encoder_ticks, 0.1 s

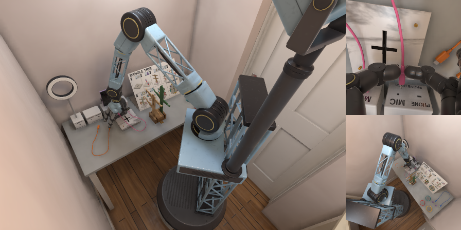R joints 23 48 5 112 -24 17 -47, 636 -210 862, 4 -7 -100, 64 77 -2, 5, tips 0 -16 156, 30 99 175, 0 12 159, -30 99 175. Torso joints 618. Camera 182 620 1902, 6 -66 -74, -98 -16 7
2311,2598,2109,3325,1779,2242,1510,5,0,-16,156,30,99,175,0,12,159,-30,99,175,618

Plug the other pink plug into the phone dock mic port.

2344,2628,2125,3286,1785,2236,1497,0,0,-5,150,30,99,175,0,-8,147,-30,99,175,618
